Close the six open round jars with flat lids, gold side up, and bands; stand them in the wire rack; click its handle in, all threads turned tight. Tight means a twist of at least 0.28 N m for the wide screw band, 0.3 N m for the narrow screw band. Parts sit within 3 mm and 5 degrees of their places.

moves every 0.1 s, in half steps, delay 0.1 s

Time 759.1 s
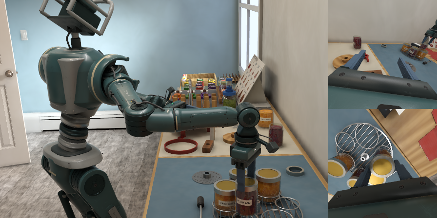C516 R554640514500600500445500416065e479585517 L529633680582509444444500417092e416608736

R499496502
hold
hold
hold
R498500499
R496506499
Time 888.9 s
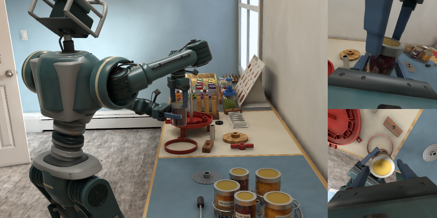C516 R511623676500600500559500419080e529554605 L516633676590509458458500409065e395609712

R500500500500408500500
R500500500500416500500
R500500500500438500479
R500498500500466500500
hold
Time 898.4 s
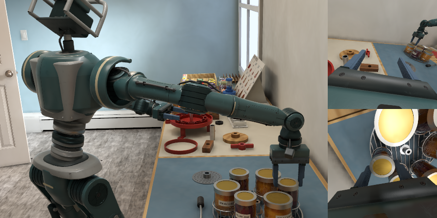C516 R590652532499600499400499507065e520574526 L516633676590509458458500409092e395609712

hold
L500500500
hold
hold
hold
hold
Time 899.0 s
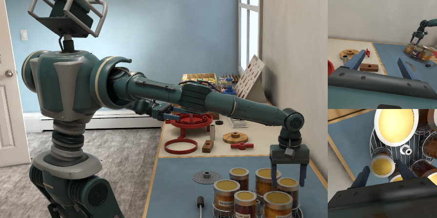C516 R590652532499600499400499507076e520574526 L516633676590509458458500409092e395609712

R501492498
R501478498
R487460506504490501470
R464444517508470501500
R438446527511448500500
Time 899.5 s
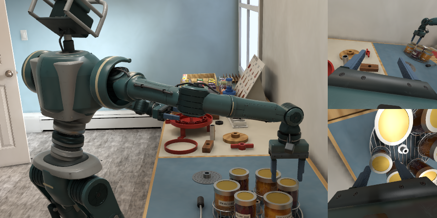C516 R589646533499600501400499501065e518575524 L516633676590509458458500409092e395609712

R411462534515428501500
R397476540517414506500
R391480544518410510500
R391484544517410512500
R394488541514410515500e468510482
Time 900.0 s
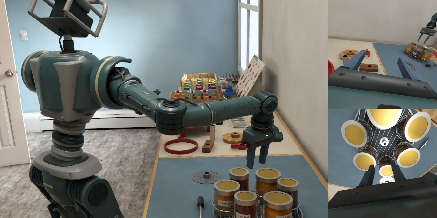C516 R565637543490599511422500437046e501583511 L516633676590509458458500409092e395609712

R400496537511410517500e482498490
R410504534510410519500e496480494
R418512528507410522500e507466498
R427520525503410522500e523464508
R438528520499410521500
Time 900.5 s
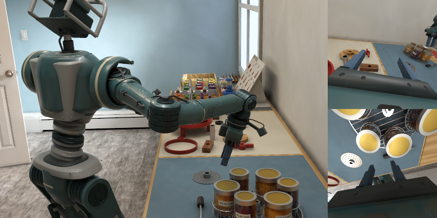C516 R541637551468595501493499400046e497580507 L516633676590509458458500409092e395609712

R445536517497412520500
R453542513493412519500
R462548512490412516500
R471552511489412513500
R478556509487412512500
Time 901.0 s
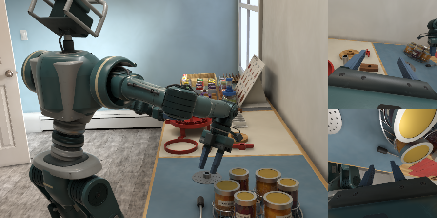C516 R528648555465587466569499428046e508574514 L516633676590509458458500409092e395609712

R482556509486418510500
R487550508485426507500
R489538507488442504500
R494526506493462502500
R497514503496480499500
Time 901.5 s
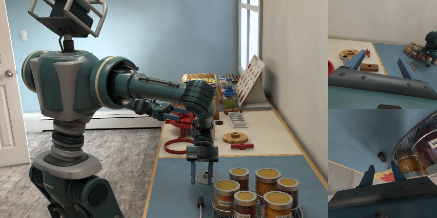C516 R524661558491579440599500485046e522574528 L516633676590509458458500409092e395609712

R499506502498492499500
R500500500
hold
hold
hold
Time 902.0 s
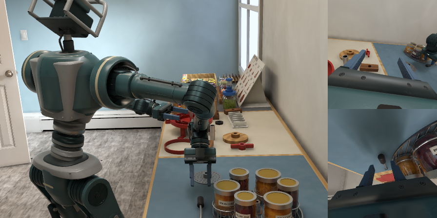C516 R524662558495579439600500491046e523575531 L516633676590509458458500409092e395609712

R498508493
R497516484
R497528471500498500500
R497536467500496500500
R498536470
R498528476
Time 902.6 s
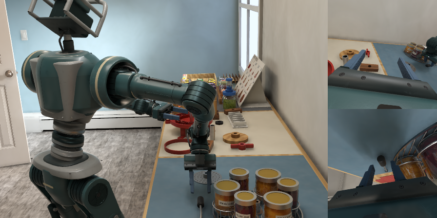C516 R523667553495579439600500493046e523575530 L516633676590509458458500409092e395609712

R498522482
R498518487
R499512491
R500506494
hold
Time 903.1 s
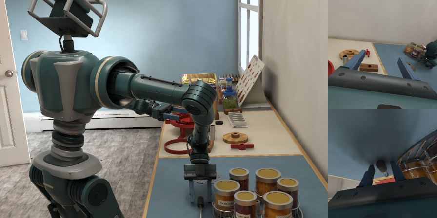C516 R522673548495579439600500493046e523576530 L516633676590509458458500409092e395609712

hold
hold
R500500500500500500460
R500500500500500500460
R500500500500500500460
R500500500500500500466
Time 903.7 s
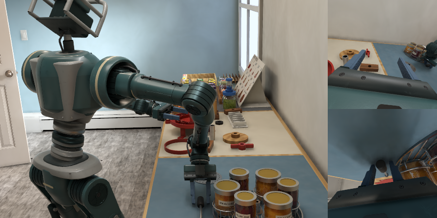C516 R522673548496579439600500493034e523576530 L516633676590509458458500409092e395609712

hold
hold
R500494500
R500482500
R499460502503504499500
